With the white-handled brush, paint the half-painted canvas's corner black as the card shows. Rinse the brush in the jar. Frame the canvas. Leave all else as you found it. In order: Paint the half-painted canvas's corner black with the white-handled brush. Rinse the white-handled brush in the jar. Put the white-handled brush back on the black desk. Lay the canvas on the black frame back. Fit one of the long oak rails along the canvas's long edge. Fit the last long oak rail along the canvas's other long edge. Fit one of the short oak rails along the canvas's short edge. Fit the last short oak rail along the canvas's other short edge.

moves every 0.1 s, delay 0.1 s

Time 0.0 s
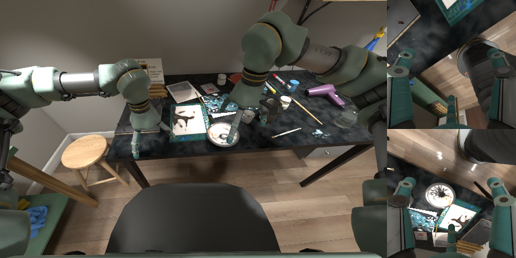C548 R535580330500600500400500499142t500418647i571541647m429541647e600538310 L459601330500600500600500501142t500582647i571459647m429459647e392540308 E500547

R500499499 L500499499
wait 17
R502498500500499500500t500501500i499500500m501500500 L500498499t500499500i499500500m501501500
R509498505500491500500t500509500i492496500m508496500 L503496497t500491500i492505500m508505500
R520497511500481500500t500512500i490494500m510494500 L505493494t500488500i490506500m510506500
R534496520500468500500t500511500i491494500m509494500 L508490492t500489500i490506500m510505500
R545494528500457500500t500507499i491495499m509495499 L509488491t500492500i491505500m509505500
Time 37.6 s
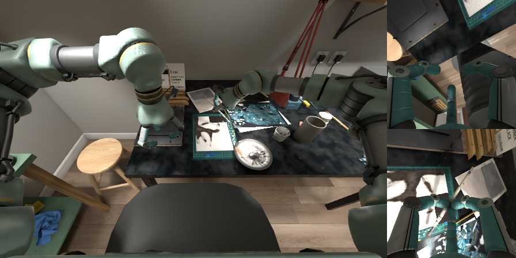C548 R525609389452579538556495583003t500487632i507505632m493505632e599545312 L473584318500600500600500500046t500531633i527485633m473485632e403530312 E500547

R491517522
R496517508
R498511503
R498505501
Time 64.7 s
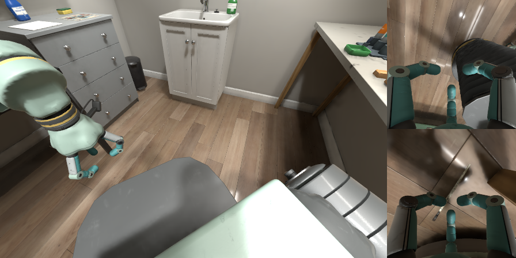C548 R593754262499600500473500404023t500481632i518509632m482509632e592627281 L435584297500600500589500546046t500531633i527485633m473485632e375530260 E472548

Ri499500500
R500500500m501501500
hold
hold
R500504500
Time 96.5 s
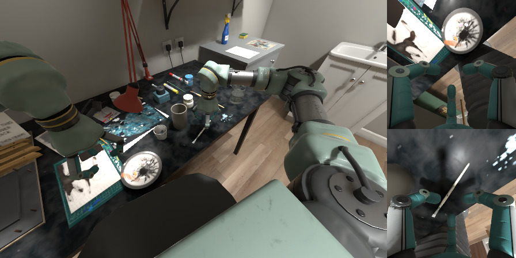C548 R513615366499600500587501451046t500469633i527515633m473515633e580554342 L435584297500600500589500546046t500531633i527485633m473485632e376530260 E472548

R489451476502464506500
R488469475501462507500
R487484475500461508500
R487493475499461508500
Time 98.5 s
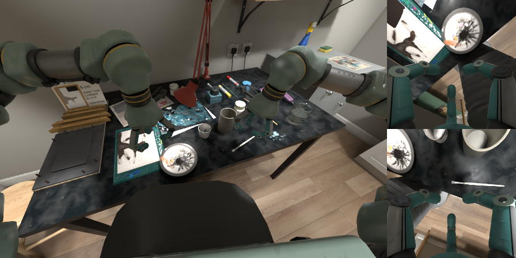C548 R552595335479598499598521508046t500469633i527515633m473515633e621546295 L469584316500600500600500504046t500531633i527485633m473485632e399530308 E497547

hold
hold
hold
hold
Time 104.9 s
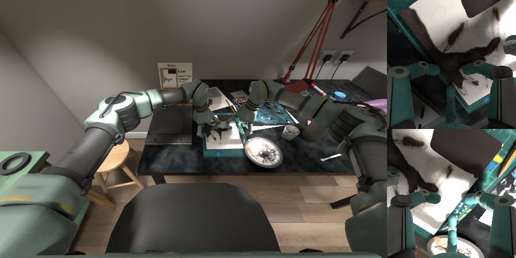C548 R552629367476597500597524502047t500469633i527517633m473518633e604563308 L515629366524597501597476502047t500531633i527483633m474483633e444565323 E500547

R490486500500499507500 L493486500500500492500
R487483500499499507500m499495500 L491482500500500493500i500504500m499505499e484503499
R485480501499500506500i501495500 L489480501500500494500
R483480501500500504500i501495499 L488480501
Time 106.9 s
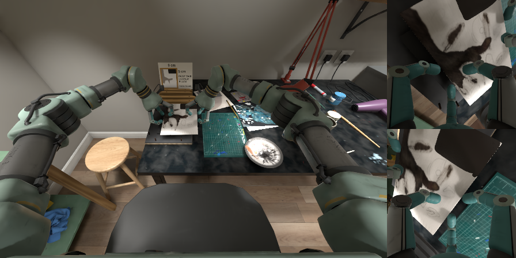C548 R499617378458591500591542500045t500469633i527515632m473516632e567562323 L461618378542591500591458501046t500531633i527484632m473484632e404562314 E500547

R470508502 L480507503
R482506500 L491506501i501505501
R490502498m498495501
L505498498500500500500
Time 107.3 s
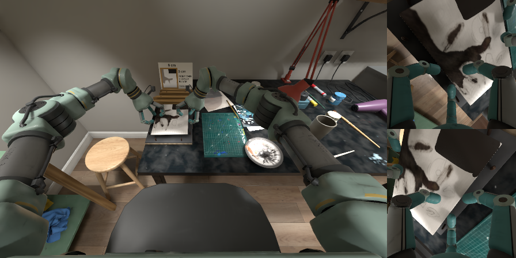C548 R489620381458591500591542500045t500469633i527515633m473515632e556563324 L450621380542591500591458500046t500531633i527484633m473485632e402562313 E500547

Ri501496500 Li500505500
R496497497500500501500 L506497498
Li500505499m499505500
Rm499495500
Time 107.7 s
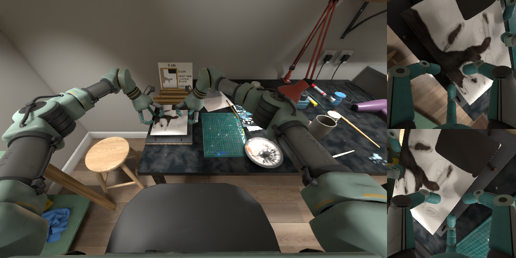C548 R488621381458591500591542500046t500469633i527515633m473515633e556563324 L450621380542591500591458500046t500531633i527485633m473485632e401562313 E500547

R496498497
R496500497 L506500498
R496503498i501497500 L505503499i500504499
R496506498 L505506499
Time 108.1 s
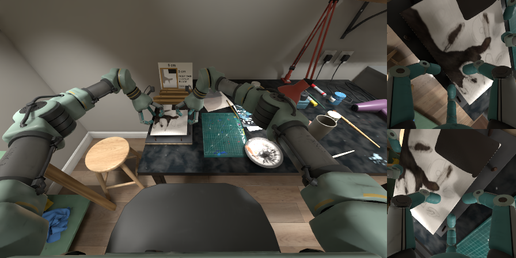C548 R488621381458591500591542499046t500469633i527515633m473516633e555564324 L450621380542591500591458500046t500531633i527485633m473485633e402563313 E500547

R496507497m499495499 L505506499
R496506497m500495499 L506506498i500504499
R497504497 L506504498m499504500
R498502497 L505502498
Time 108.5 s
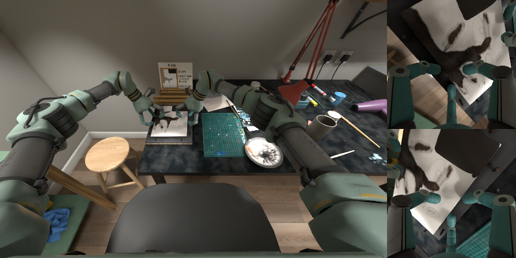C548 R488624381458591500591542499046t500469633i527515632m473516633e555565324 L450624381542591500591458500046t500531633i527485633m473485633e402564313 E500547

R499500496 L504500498i500504499
R500499497 L502500498
R502499497m500495499 L501499498i500503500m500503500
R503498497i500498500 L499498498i500502500
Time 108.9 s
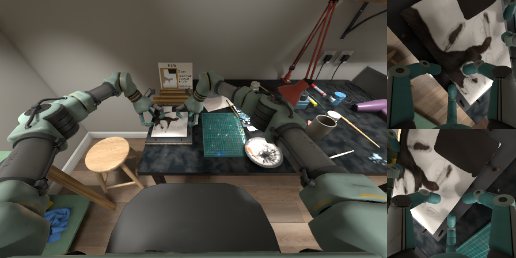C548 R488625381458591500591542500045t500469633i527514632m473515633e555566324 L449625381542591500591458500046t500531633i527486632m473486632e403565313 E500547

R505496497i500499500 L498496498m500501500
R505491498i500501500m500498499 L497492498i500500501
R505487498i500502501m500501500 L497486498i500498501m500499500
R503483498i500502500m501504500 L498482498i500497501m501497501
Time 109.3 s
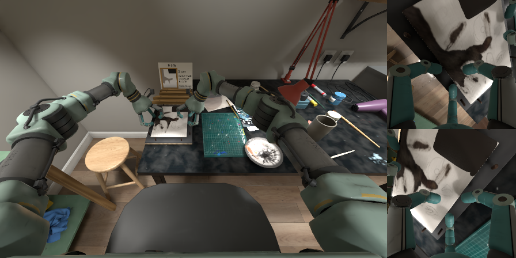C548 R489624381458591500591542500044t500469633i527513632m473511632e556566323 L449624380542591500591458500045t500531633i527488632m473488632e402564313 E500547

R502482498m500504501 L499481498m501497500
R502485499i500501500 L501486499m500498500
L501492499i500499500
R501497498m500501500
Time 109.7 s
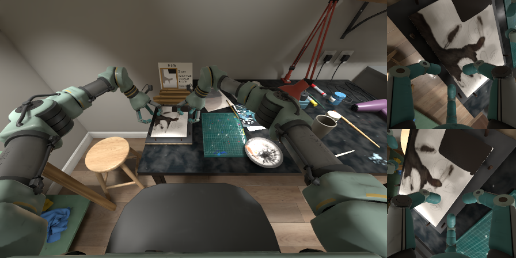C548 R490619381458591500591542500045t500469633i527515633m473515633e558562324 L448619380542591500591458500046t500531633i527485633m473485633e401561313 E500547

hold
hold
hold
hold
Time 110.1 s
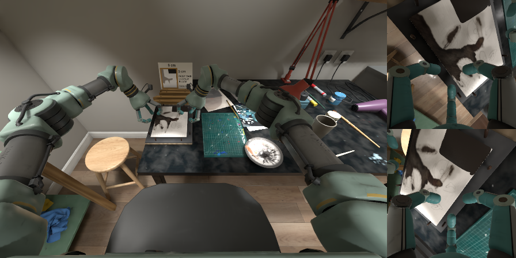C548 R490618381458591500591542500046t500469633i527515633m473516633e558562324 L448618380542591500591458500046t500531633i527484633m473485633e401561313 E500547

R502499497 L502498498
hold
L502498498
hold
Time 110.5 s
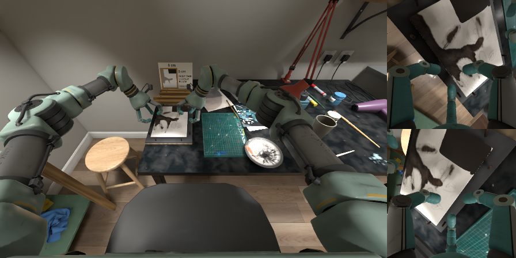C548 R490618381458591500591542500046t500469633i527515633m473516633e558562324 L448618380542591500591458500046t500531633i527484633m473485633e401561313 E500547

hold
hold
R501497498 L501497498
R501493498e496498500 L501493498e505498502
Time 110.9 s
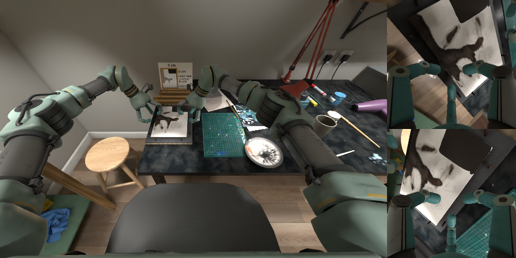C548 R490618381458591500591542500046t500469633i527515633m473516633e558562324 L448618380542591500591458500046t500531633i527484633m473485633e401561313 E500547

R501486498e496491500 L501486498e505491502
R501479498e496484500 L501479498e505483502
R501473498e496478500 L501473498e505478502
R501470498e496474500 L501469499e505474503
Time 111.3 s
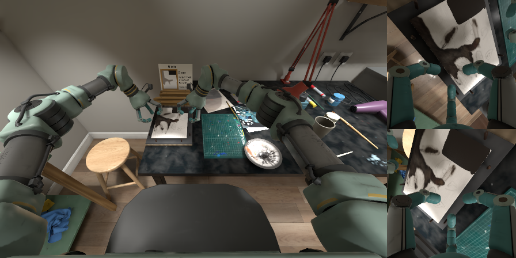C548 R490618380458591500591542500046t500469633i527515633m473516633e558562324 L448618380542591500591457500046t500531633i527484633m473485633e401561313 E500547

R501473498e496476500 L501472499e505476503
R501477499e495479500 L501476499e506478503
R501477499e495480500 L501478498e505480502
R501477499e495479500 L501477498e505480502
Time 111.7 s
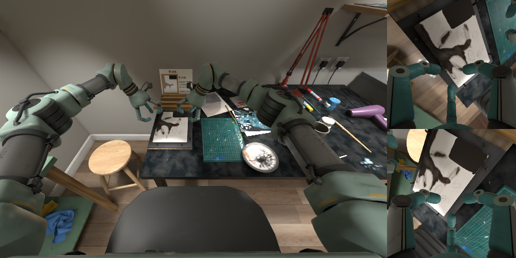C548 R490616380458591500591542500046t500469633i527515633m473516633e559562324 L448616380542591500591458500046t500531633i527484633m473485633e401560313 E500547

R501477498e496478500 L501477498e505479502
R501477497e496479500 L501477498e505479503
R501477498e496480500 L501477498e506480502
R501476498e495478500 L501476499e505478503
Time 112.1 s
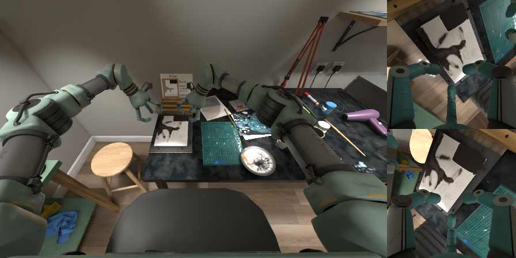C548 R490616380458591500591542500046t500469633i527515633m473516633e559562324 L448616380542591500591458500046t500531633i527484633m473485633e401560313 E500547

R501478498e495480500 L501478499e506480502
R501476498e495478500 L501476498e505478503
R501477498e495479500 L501476498e505479502
R501476498e495478500 L501476498e505478503
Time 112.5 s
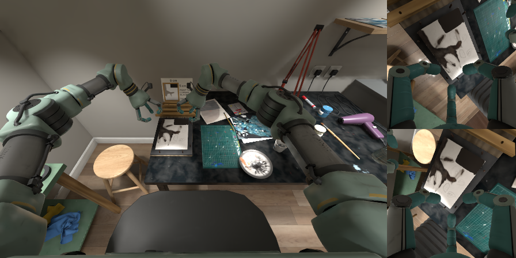C548 R490616380458591500591542500046t500469633i527515633m473516633e559562324 L448617380542591500591458500046t500531633i527484633m473485633e401560313 E500547

R501477498e495479500 L501477498e506479503
R501476498e495478500 L501476498e506478503
R501476498e495477500 L501475498e506477503
R501478498e494478500 L502478498e506478503
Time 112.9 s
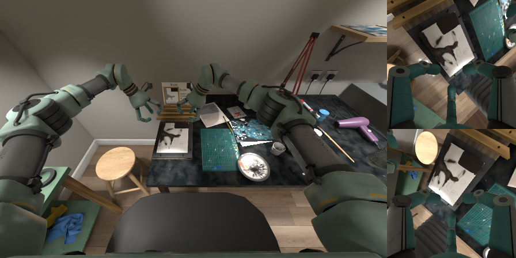C548 R490616380458591500591542500046t500469633i527515633m473516633e559562324 L448616380542591500591458500046t500531633i527484633m473485633e400560313 E500547

R501484498e494483500 L502484498e506483503
R501491498e494490500 L501491498
Re494498500
hold
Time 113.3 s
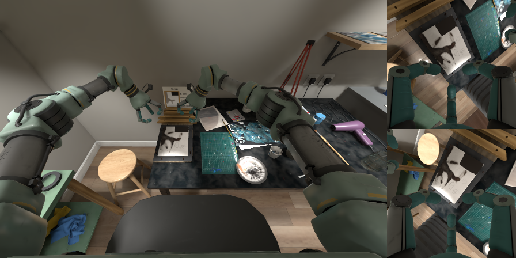C548 R490618380458591500591542500046t500469633i527515633m473516633e558562324 L448618380542591500591458500046t500531633i527484633m473485633e401561313 E500547

hold
hold
hold
R502497498 B500500501
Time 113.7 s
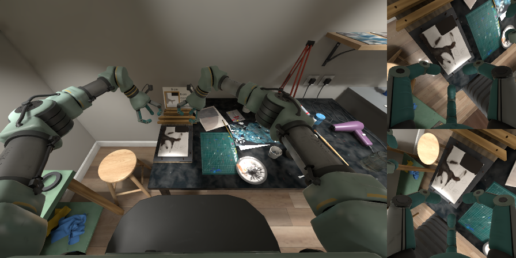C548 R490619380458591500591542500046t500469633i527515633m473516633e558563323 L448619380542591500591458500046t500531633i527484633m473485633e401561312 E500547

B500498506
B500496513
B500494520
B500492526
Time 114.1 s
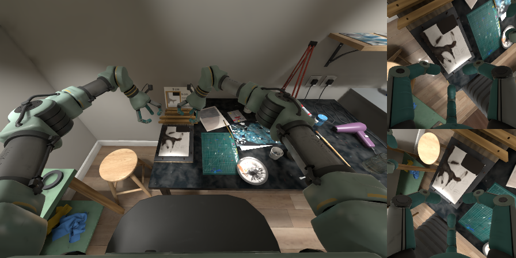C548 R490619380458591500591542500046t500469633i527515633m473516633e559563323 L448619380542591500591458500046t500531633i527484633m473485633e401561313 E500547

B500490533
B500488540
R501498498 B500487546
B500485552
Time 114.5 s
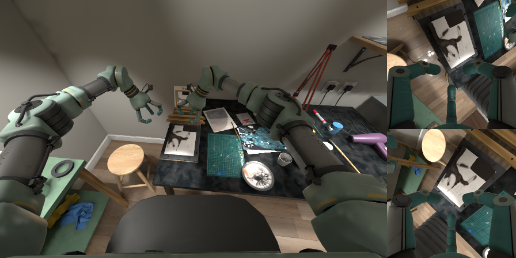C548 R490619380458591500591542500046t500469633i527515633m473516633e559563323 L448618380542591500591458500046t500531633i527484633m473485633e401561312 E500547

B500483557
B500481563
B500480567
L502498498 B500479572
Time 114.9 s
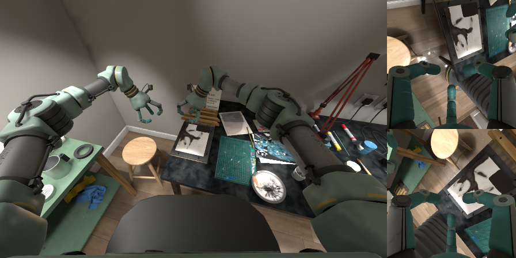C548 R490618380458591500591542500046t500469633i527515633m473516633e559563323 L448619380543591500591457500046t500531633i527484633m473485633e401561313 E500547

B500477575
B501476579
B501476581
B501476583
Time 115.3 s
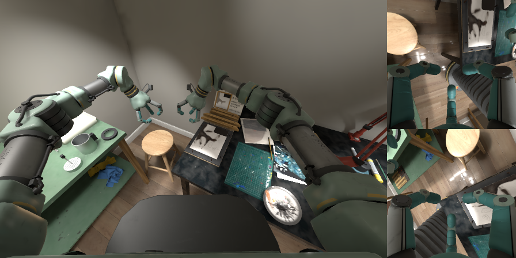C548 R490618380458591500591542500046t500469633i527515633m473516633e559563324 L448618380543591500591457500046t500531633i527484633m473485633e401561313 E500547

B500475585
B501474586
B501474586
B501474586
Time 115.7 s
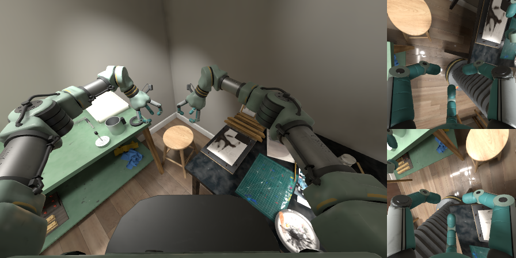C548 R490618380458591500591542500046t500469633i527515633m473516633e559563323 L448619380543590500590457500046t500531633i527484633m473485633e401561313 E500547

B500475585
B501475584
B501476582
B501477579
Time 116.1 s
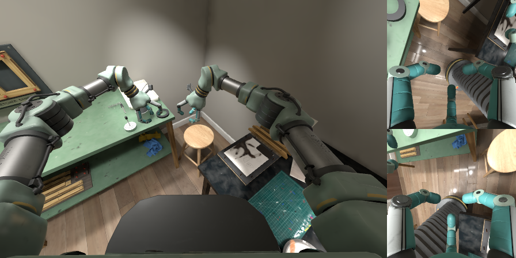C548 R490618380458591500591542500046t500469633i527515633m473516633e558563324 L448618380542591500591458500046t500531633i527484633m473485633e401561313 E500547

B500478576
B500478572
B500479569
B500481564
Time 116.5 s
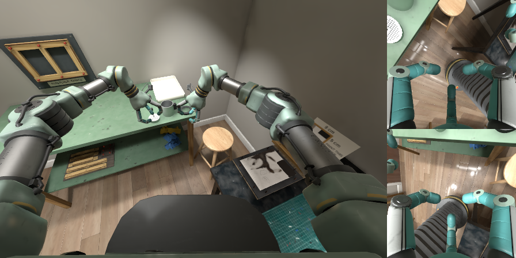C548 R490619380458591500591542500046t500469633i527515633m473516633e558563323 L448619380543590500590457500046t500531633i527484633m473485633e401561312 E500547

B500483559
B500484553
B500486547
B500488541
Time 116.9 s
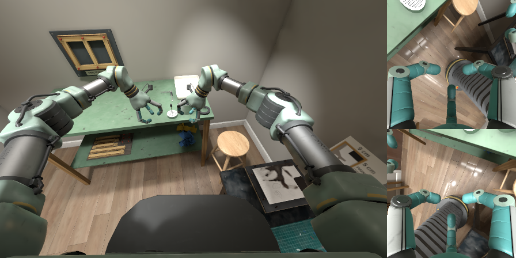C548 R490618380458591500591542500046t500469633i527515633m473516633e558563324 L448618380543591500591457500046t500531633i527484633m473485633e401561313 E500547

B500489535
B500491529
B500494522
B500496514
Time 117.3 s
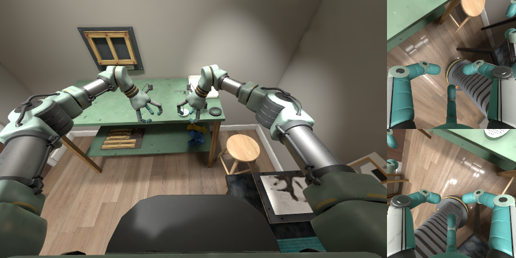C548 R490618380458591500591542500046t500469633i527515633m473516633e558563324 L448618380543591500591457500046t500531633i527484633m473485633e401561313 E500547

B500498507
hold
hold
hold
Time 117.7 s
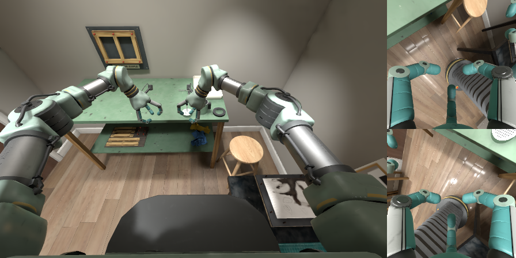C548 R490618380458591500591542500046t500469633i527515633m473516633e558563324 L448618380542591500591458500046t500531633i527484633m473485633e401561313 E500547

Rt500497502i502502502m498501502
Rt500486510i512508511m487507511
Rt500467515i528517515m471516515
Rt500457511i537521511m462522511
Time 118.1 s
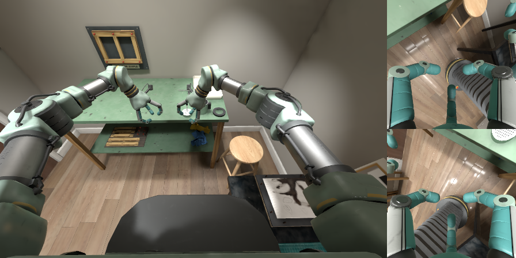C548 R490618380458591500591542500055t500465637i531518637m469518637e558563323 L448618380542591500591458500046t500531633i527484633m473485633e401561313 E500547

Ri527515504m473516504
Rt500481498i517510498m483510498
Ri507504498
Rm497502499
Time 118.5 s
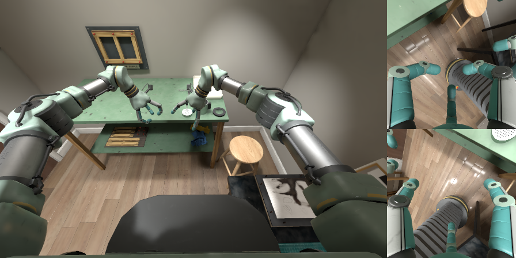C548 R490618380458591500591542500140t500422648i567539648m432539648e559563323 L448618380542591500591458500046t500531633i527484633m473485633e401561313 E500547

Rt500500499i500500499m500500499
R509499494t500514500i492495500m508495500
R522501488500500499500i489494500m510494500
R541504479500500497500t500511500i490494500m510494500
